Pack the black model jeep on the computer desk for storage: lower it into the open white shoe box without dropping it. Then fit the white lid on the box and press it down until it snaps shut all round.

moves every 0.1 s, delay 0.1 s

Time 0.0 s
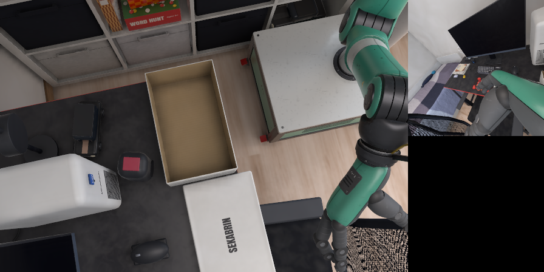C579 R568675234552556435415530457119t521486652i530630654m506630655

hold
R495502503t500506501i500494501m500494500
R487504508501501502500t500511501i500489501m500488500
R476507513502502503500t500508501i500489500m500488500
R468510518502503503500t500505500i500496500m500495500
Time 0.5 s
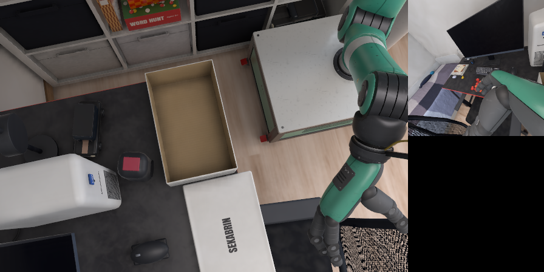C579 R564676236550557435414529458105t522495653i530620655m506621655

R462513522503503504500
R458515524504503505500t500508501i500497501m500498500
R456515524503504505500t500502500i500498500
R455515525503504505500t500504500i500498500
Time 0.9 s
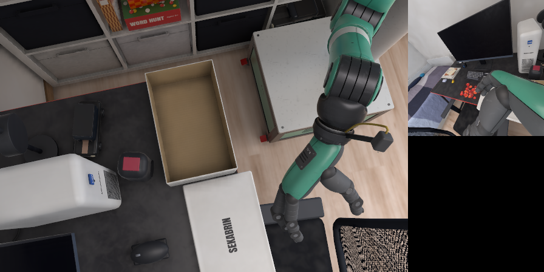C579 R547682246544563436410525463095t521501654i530616655m506617654

R456515525504504506500t500509500i500495500m500497500
R456515524504504506500t500498500i500501500m500499500
R456515525503504505500m500501500
R456515525503504505500
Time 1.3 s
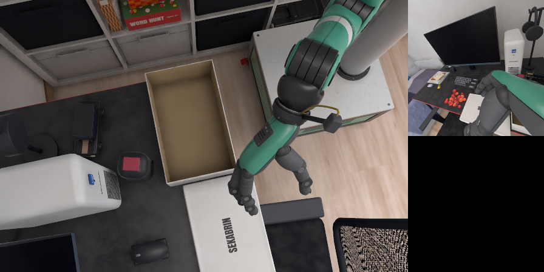C579 R529688256536569437407520469088t522506654i530613655m506615654

R456515525504504505500m500501500
R456516525504505506500
R456515524503505506500
R456515524503504505500
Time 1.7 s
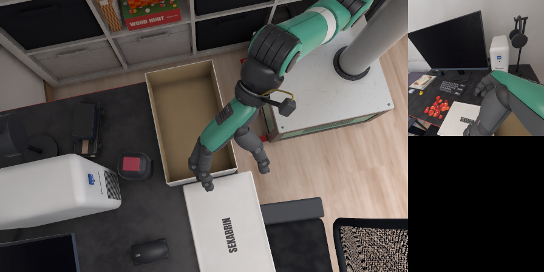C579 R507696268526575439404514476096t521500654i530616655m506616654

R455515524504504505500
R456515525504504506500
R456515525503504506500
R456515525503504506500
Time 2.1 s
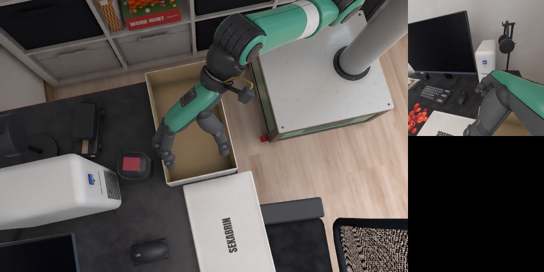C579 R487703279517579441402507482096t521500654i530616655m506616654

R455515525504505506500
R456515524504505505500
R456515524503504505500
R456515525503504506500
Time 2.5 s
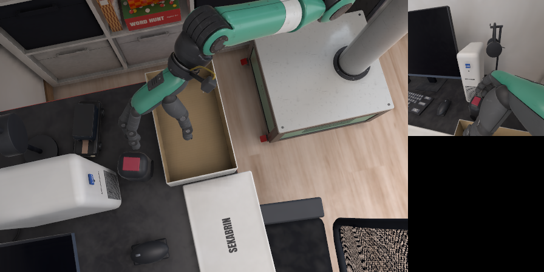C579 R467710290508583445401501488096t521500654i530616655m506616654

R456515524504505506500
R456515524504505506500
R456515524503504506500
R456515524503504506500
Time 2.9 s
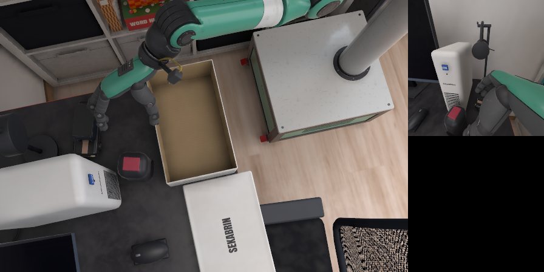C579 R446717302498586449400493493096t521500654i530616655m506616654

R455516524504504506500
R456516524504504506500
R456516523503505506500
R457519521503505505500
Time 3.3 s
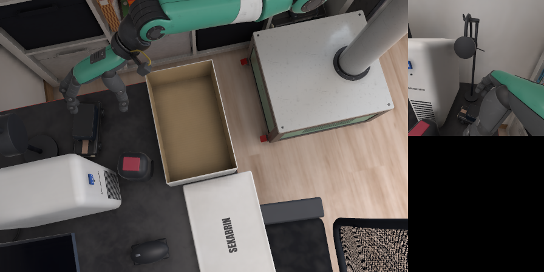C579 R426725313489588454401486498096t521500654i530616655m506616654

R463525515503504505500
R471532508502503504500
R481534501502502503500
R490530495
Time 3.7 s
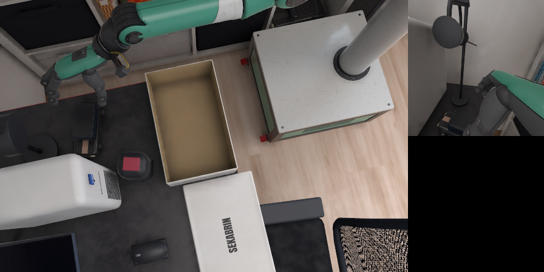C579 R411737319482589458402481502096t521500654i530616655m506616654

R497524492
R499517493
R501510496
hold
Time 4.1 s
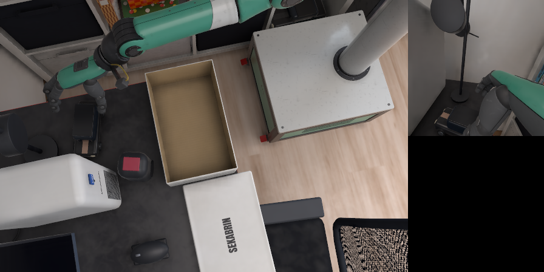C579 R409746316481589458402480502096t521500654i530616655m506616654

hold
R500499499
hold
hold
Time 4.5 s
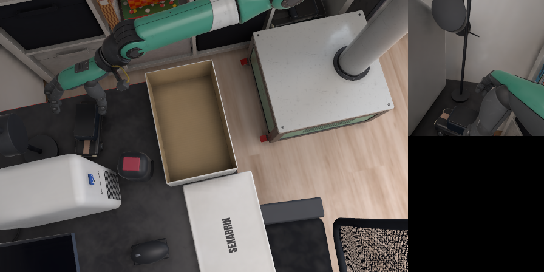C579 R409747316480589458402480503096t521500654i530616655m506616654

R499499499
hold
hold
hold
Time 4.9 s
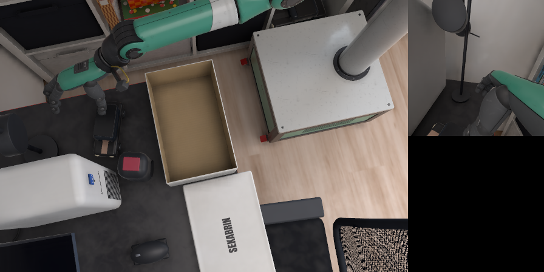C579 R409746316480589458402480503096t521500654i530616655m506616654

hold
R506502500498501498500
R513503499495501496500
R519505498493502493500
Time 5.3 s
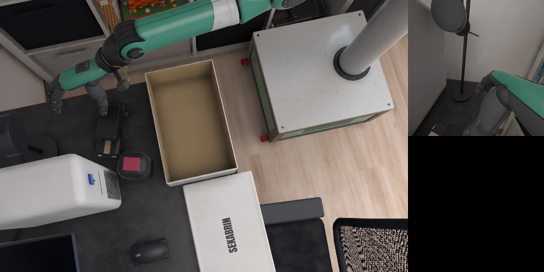C579 R411747316482588457402482504096t521500654i530616655m506616654

R522506498492502491500
R522506497492502491500
R518505498492502492500
R514504498494501494500
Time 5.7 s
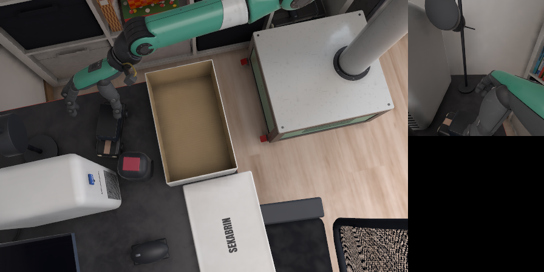C579 R421749314491584447401495509096t521500654i530616655m506616654

R509502499496501496500
R505501499
R502501500
hold
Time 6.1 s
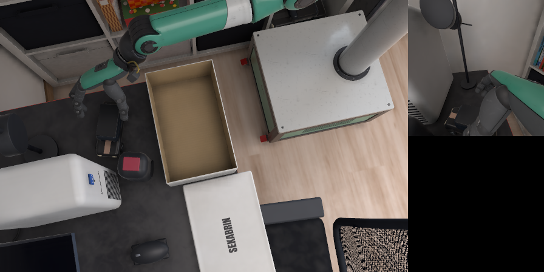C579 R424750313494582443401500510096t521500654i530616655m506616654

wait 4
R500500501
hold
hold
hold
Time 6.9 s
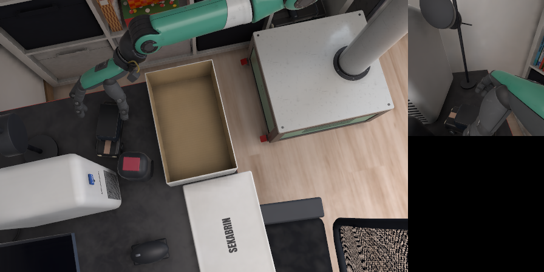C579 R424750314494582443400500510096t521500654i530616655m506616654

R502508497t500504500i500497500m500495500
R505517494500501500500
R505523492i500497500m500495500
R504524492500501500500t500503500i500497500m500495500
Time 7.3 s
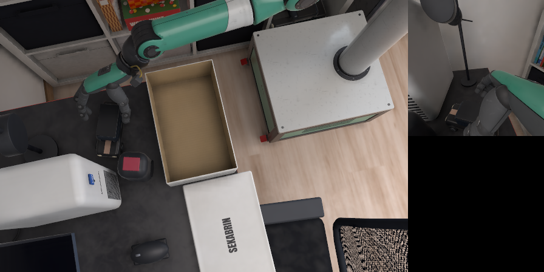C579 R426755312494582443401500511089t522503654i530614655m506612654

R501524492t500503500i500497500m500495500
R500523492t500503500i500497500m500495500
R499519493t500503500i500497500m500495500
R500513495t500503500i500497500m500495500
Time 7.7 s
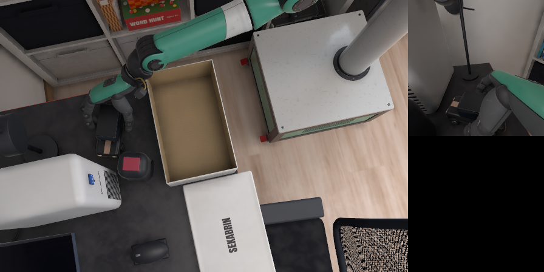C579 R426766308494582443401500511081t522506654i530610655m506606655

R500507498t500503500i500497500m500495500
Rt500503500i500497500m499500500
Rt500503500i500497500m500501500
Rt500504500i500497500
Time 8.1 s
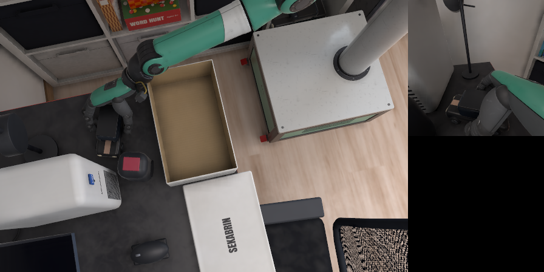C579 R426768308493582443401500511075t522510654i530606655m506603654

Ri500496500
Rt500504500i500496500
Rt500504500i500496500
Rt500504500i500501500
Rt500503500
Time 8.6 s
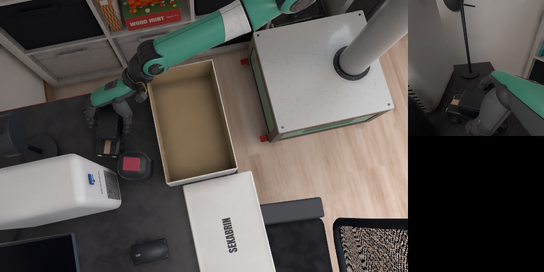C579 R426768308493582443401500511068t522515654i530602655m506604654

Ri500497499m500499500
Rt500510499i500491499m500496500
Rt501518498i500487499m500493500
Rt501520497i500487499m500492499
R501497501t501521497i500485499m500490499
R501491501
R499484501
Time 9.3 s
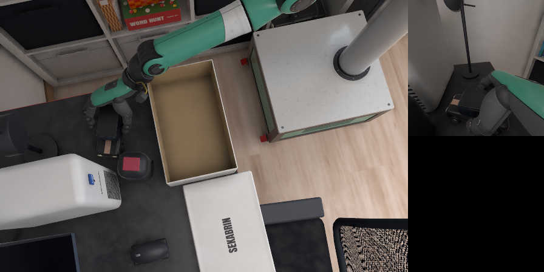C579 R426768308493582443401500511064t521518653i530601655m507603654

R498481502m499492499
R499487502
hold
hold
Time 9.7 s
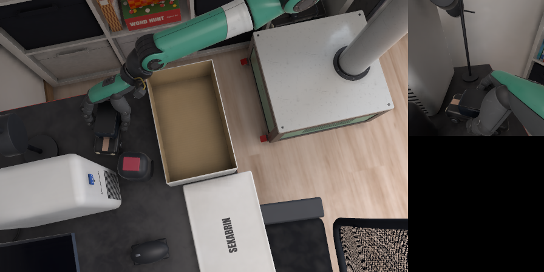C579 R426762308494582443401500511064t521517653i530601655m506602654

hold
R499490501
R499480502
R499469503
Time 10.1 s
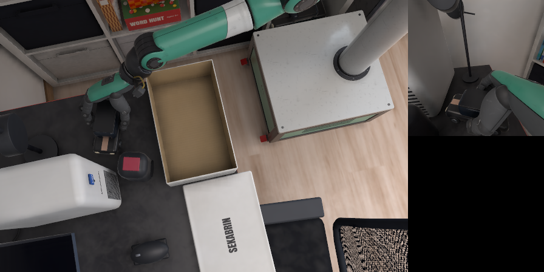C579 R426759309494582443401500511064t521517653i530601655m506602654

R500463503
R499459504
R499457504
R501455504
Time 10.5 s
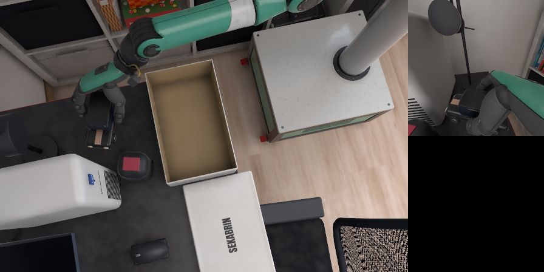C579 R425743310493582443401500512064t521517653i530601655m506602654

R506456503500499500500
R517462501500497500500
R529469499500495500500
R540482496500493500500
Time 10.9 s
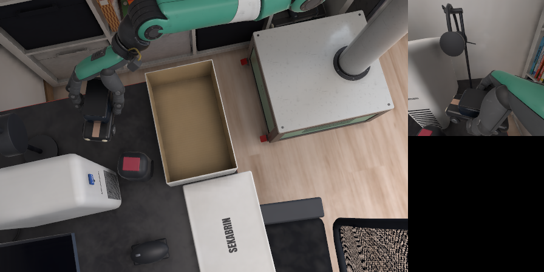C579 R431725311494582443400500509064t521517653i530601655m506602654

R547494494500491499500
R550502494500491499500
R550503494500491499500
R550503493500491499500
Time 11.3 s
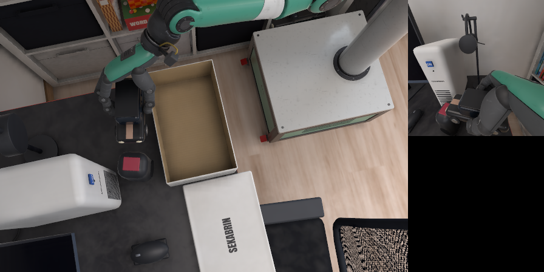C579 R451723309501582443400499498064t521517653i530601655m506602654

R551503493499491499500
R551504493499492499500
R548506493500492499500
R542513494500492500500
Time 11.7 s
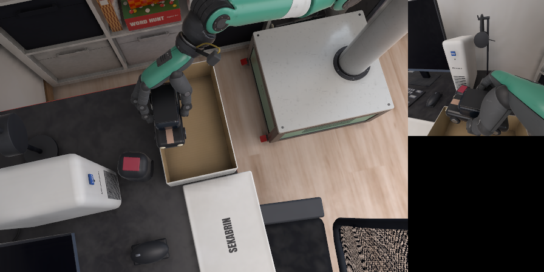C579 R473724306508582443401500486064t521517653i530601655m506602654

R533521496500494500500
R521525497500496499500
R509524499
R503520500
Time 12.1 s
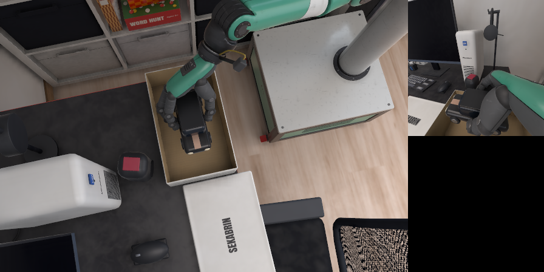C579 R486733305512582444402500479064t521517653i530601655m506602654

R501513500
R500506500
hold
hold
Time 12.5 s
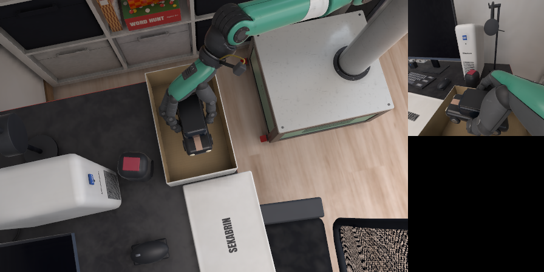C579 R486738305512582444402500479064t521517653i530601655m506602654

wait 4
R500508500
R500518500
R501526501
R501529501
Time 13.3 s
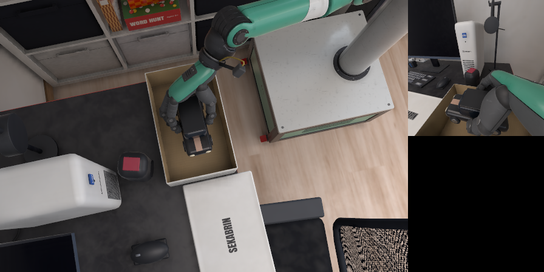C579 R486742305512582444402500479064t521517653i530601655m506602654

R500532501
R500531500
R500529500
R500526501
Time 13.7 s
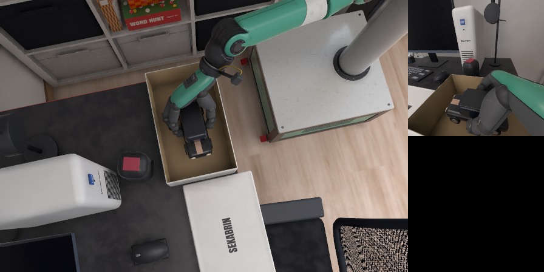C579 R486754305513582444402500479064t521517653i530601655m506602654

R500520501
R500514500
R500510500
R500507500
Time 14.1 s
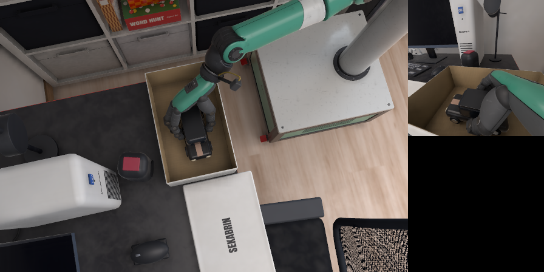C579 R486765305512582444402500479064t521517653i530601655m506602654

hold
hold
R500500500500500500500t502522497
hold
hold
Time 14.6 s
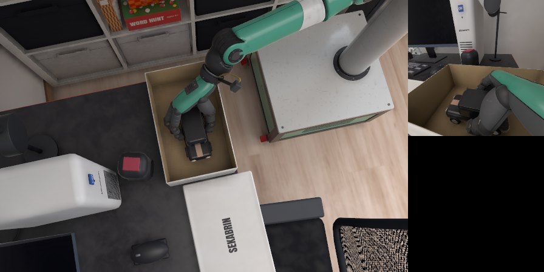C579 R486767305512582444402499479064t522517653i530600655m506602654

hold
R500499500500500500500
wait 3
Rt502521497i500487499
R500501500t501510499i500494499m500497499
R500502500500500499500t500499500i500499500m501500500
R501502501i500501500m500501500
R501502501t500499500i500502500m499502500
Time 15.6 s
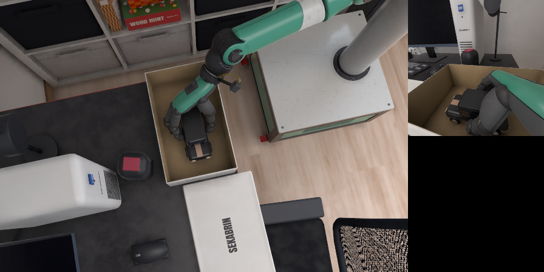C579 R486767305512582444402500479067t522515653i530601655m507602654

Rt500499500i500502500m499503500
Rt500497500i500503500m500504500
Rt500493500i500506500m500507501
Ri500505500m500507501
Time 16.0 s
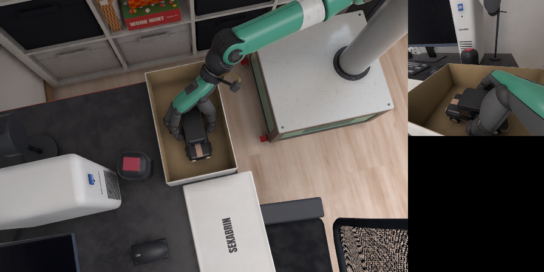C579 R486767305512582444402500479071t522513653i530603655m506606654

Rm500503501
Rt499499500m500498500
hold
hold
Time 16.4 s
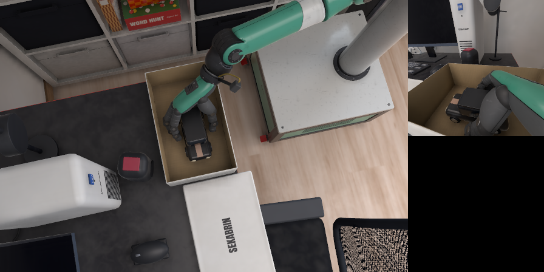C579 R486767305512582444402500479081t522507653i530608655m506610655

R500493500
R500484500
R500472500
R500462500
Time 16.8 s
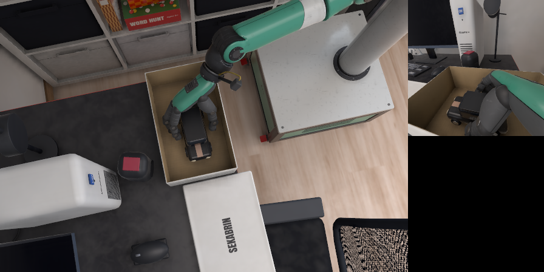C579 R486764305512582444402500479081t521507653i530608655m506609655

R500456499
R499454499
R502453497500499501500
R507454493501499504500
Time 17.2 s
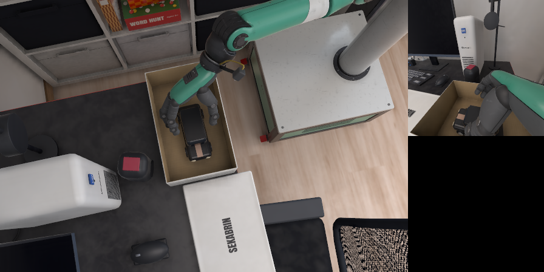C579 R486743305512582444402499479081t521507653i530608655m506609655

R515466485502500509500
R523482477503500515500
R528495473504500518500
R529503472504500518500
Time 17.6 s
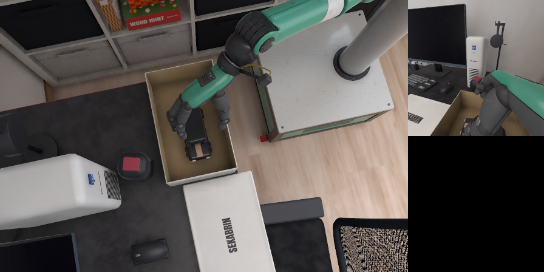C579 R492731299500585447403487479081t521507653i530608655m506609655

R528506471504500518500
R529507471504500518500
R529507472504500519500
R528508473505499519500
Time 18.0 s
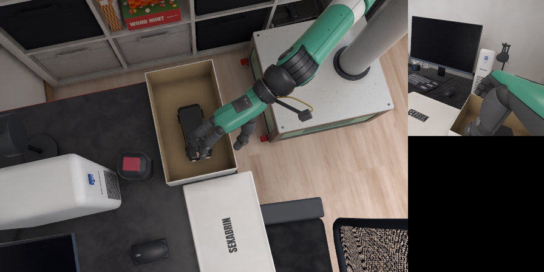C579 R505733285473584454412459477081t521507653i530608655m506609655

R528507472504499518500
R528508471504500518500
R528512470504500518500
R529516468504499518500
